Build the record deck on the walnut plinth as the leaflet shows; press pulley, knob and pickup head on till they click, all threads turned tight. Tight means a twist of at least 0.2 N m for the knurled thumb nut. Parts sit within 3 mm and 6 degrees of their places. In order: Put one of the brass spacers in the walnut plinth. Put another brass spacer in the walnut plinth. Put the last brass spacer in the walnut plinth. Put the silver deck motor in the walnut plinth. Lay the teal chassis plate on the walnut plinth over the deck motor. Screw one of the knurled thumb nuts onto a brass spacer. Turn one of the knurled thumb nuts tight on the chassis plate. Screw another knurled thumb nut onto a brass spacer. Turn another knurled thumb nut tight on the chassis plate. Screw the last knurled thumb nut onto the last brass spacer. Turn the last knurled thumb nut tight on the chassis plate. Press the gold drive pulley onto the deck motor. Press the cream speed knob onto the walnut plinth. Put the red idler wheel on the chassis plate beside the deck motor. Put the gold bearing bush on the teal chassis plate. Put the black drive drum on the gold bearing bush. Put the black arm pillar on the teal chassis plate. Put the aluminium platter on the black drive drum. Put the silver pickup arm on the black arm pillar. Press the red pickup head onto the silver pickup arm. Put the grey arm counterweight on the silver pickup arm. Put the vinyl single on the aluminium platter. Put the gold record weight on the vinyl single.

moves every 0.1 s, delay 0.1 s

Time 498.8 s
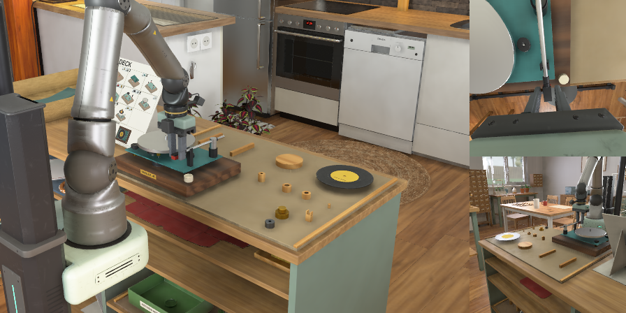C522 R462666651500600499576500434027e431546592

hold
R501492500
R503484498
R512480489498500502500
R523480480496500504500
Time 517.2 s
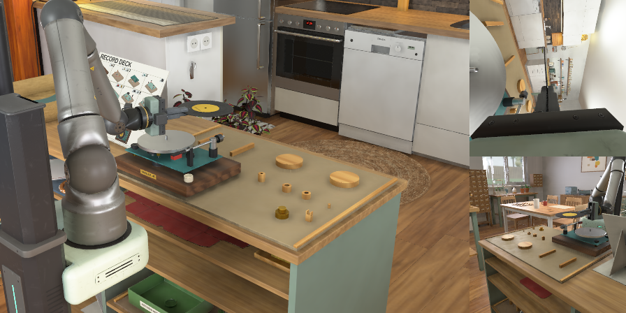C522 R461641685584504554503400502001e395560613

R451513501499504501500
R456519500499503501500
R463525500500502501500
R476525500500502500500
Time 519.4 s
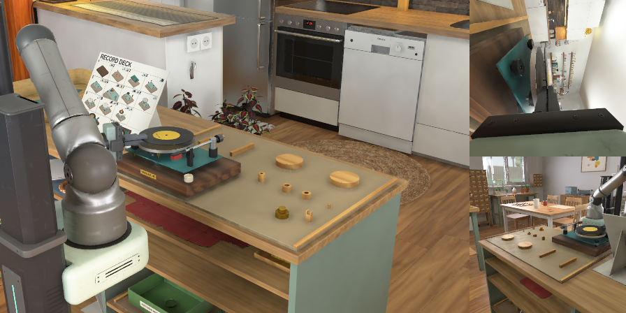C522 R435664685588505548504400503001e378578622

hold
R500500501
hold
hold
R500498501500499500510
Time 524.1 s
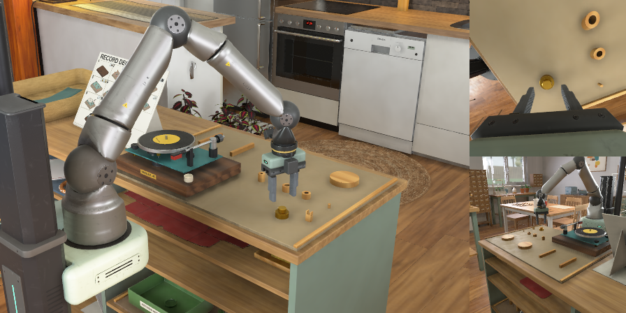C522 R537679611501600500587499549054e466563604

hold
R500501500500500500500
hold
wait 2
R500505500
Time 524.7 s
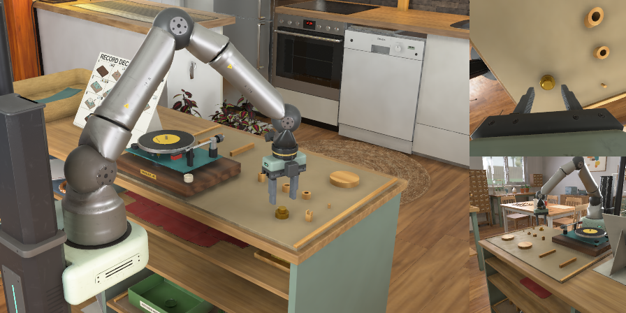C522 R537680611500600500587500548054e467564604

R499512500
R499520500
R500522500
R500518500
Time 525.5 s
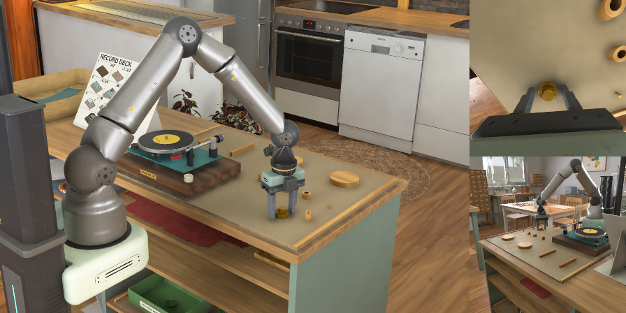C522 R536691611500600500587500548054e472569607

R500500500500500500474
hold
hold
hold
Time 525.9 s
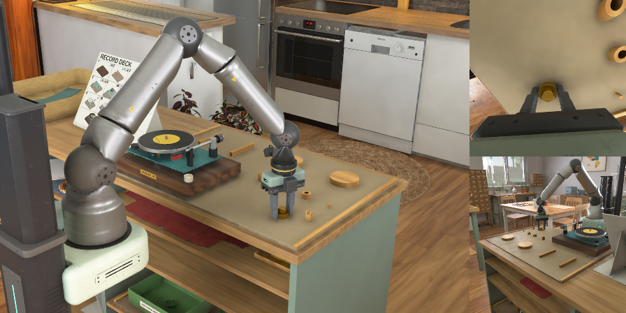C522 R536691611500600500587500548037e472569607

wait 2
R499493501
R496484504
R486476513
R477472522
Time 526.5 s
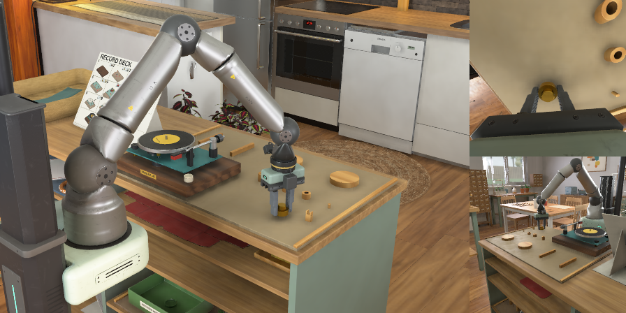C522 R535687613500600500588500548037e467565607

R471473527
R468476530e467485503
R467479532e468487504
R466481532e470489502
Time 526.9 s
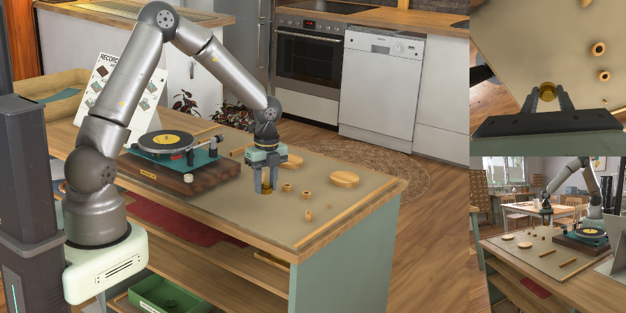C522 R522675625500600500587500548037e452558607

R466483532
R465484533
R465485533
R465485534
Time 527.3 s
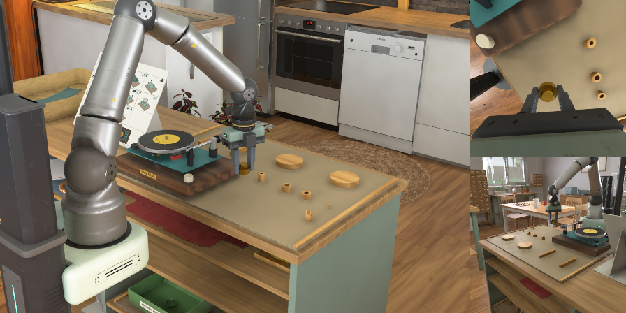C522 R506668640500600500588500548037e440554607

R465486534
R465487534e478498502
R465487534e479499504
R464488534e481500504
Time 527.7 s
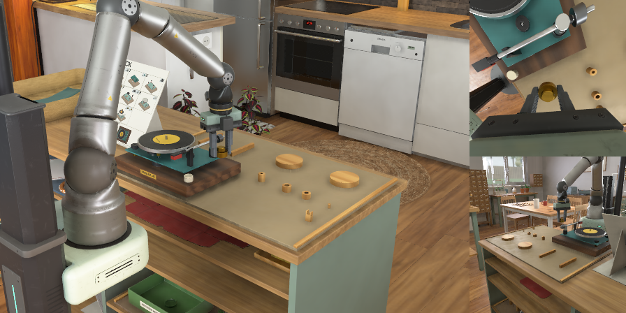C522 R490662655500600500587500548037e431553607

R465489533
R465489533
R465489534
R464490534
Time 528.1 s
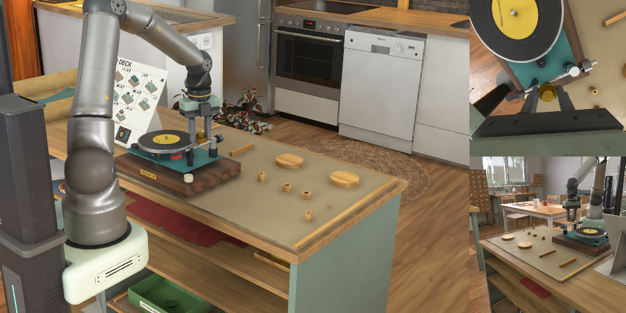C522 R474656670500600500588500548037e424554609

R464491535e483507510
R465492534e483509512
R467494531
R472496526
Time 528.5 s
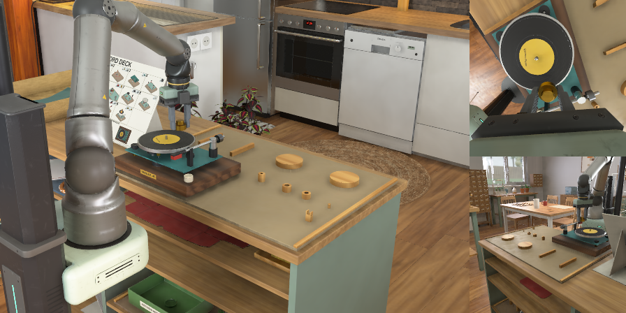C522 R460653684500600500587500549037e418556613

R480498519
R488500512
R494501506
hold
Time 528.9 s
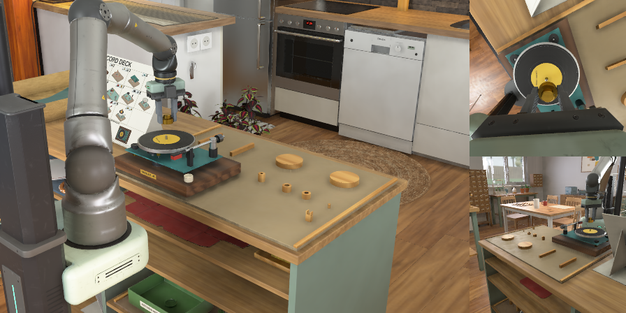C522 R450652693500600500587500548037e415559617

R499500500
hold
hold
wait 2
R500507500
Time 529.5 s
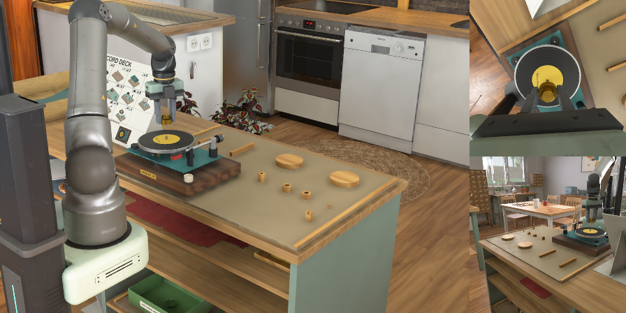C522 R450653693500600500587500548037e415559617

R500514500
R499519500
R499520499
R500516500
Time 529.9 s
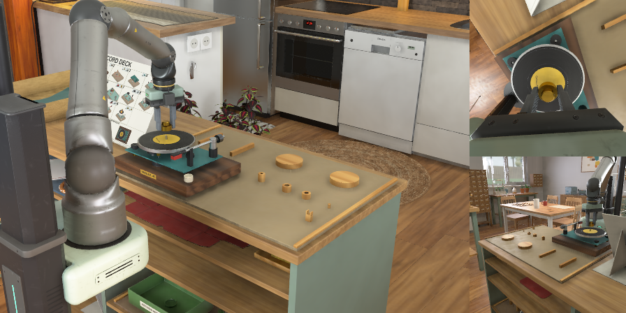C522 R449661693500600500587500549037e415562620

R501511500
R500509499
R500508500e497503504
R500506501
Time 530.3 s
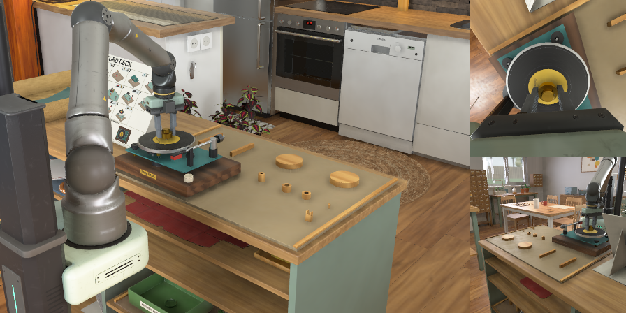C522 R450665693500600500587500548037e414563622

R500503500
hold
hold
hold
R500500500500500500514
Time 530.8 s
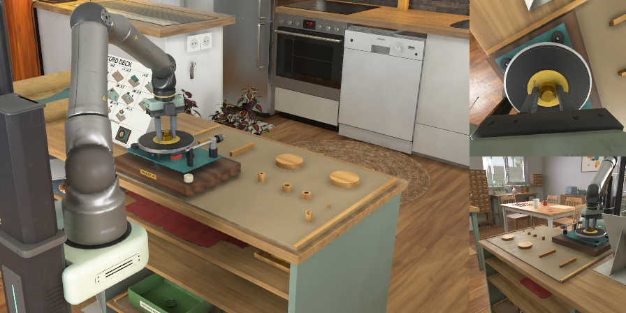C522 R450666693500600500587500549037e414563622

hold
hold
hold
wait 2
R500492500500500500540
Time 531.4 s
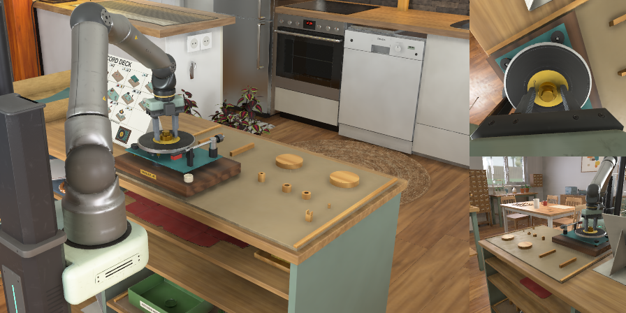C522 R450666693500600500587500549051e414563622

R500484500
R501477499
R502472498
R503468494
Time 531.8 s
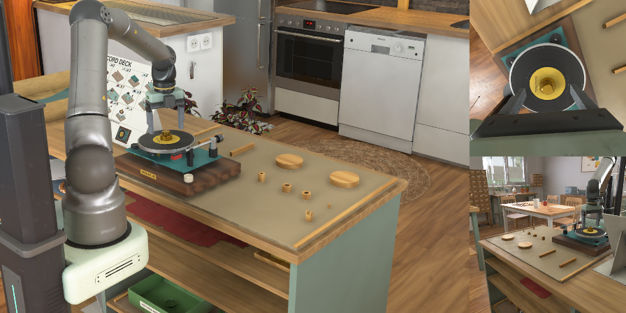C522 R450657692500600500587500548091e415560618

R505465491
R509466487e502487481
R512469482e502487480
R513469479
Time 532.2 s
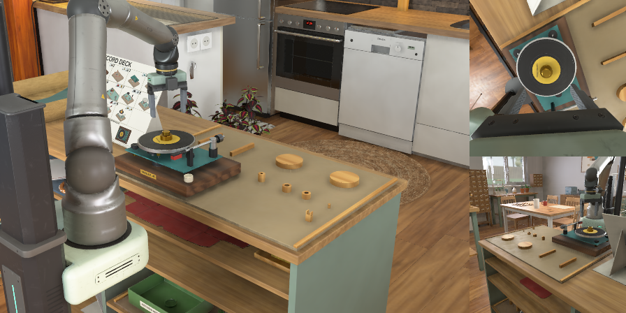C522 R454642686500600500587500549091e416554609

R514468478
R512474481
R508483487
R505491494
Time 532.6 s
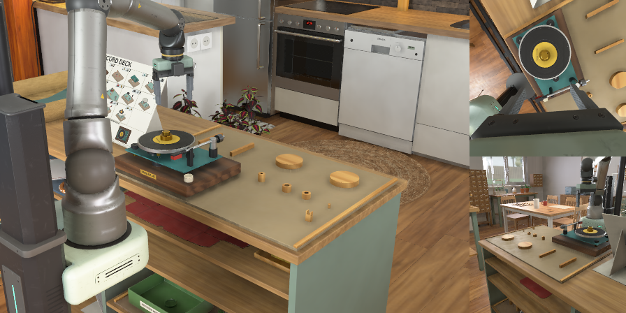C522 R459630678500600500587500549091e419549600

R502495497
hold
hold
R500500500
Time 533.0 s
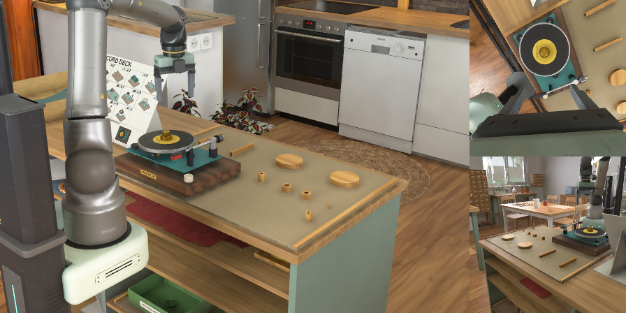C522 R459629678500600500587500549091e419548600

hold
hold
hold
hold
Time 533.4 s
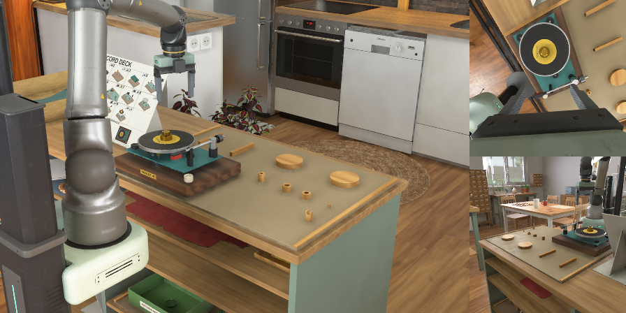C522 R459629677500600500587500549091e419548600

hold
hold
hold
hold
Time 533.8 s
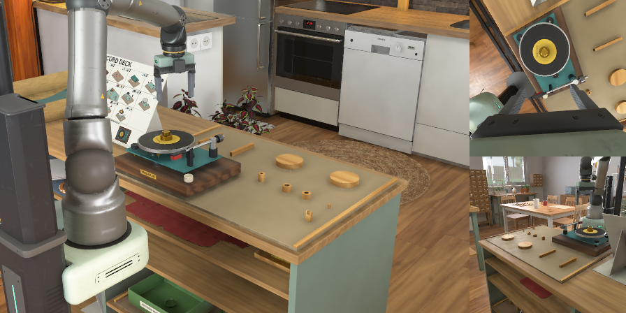C522 R459629677500600500587500549091e419548600

done
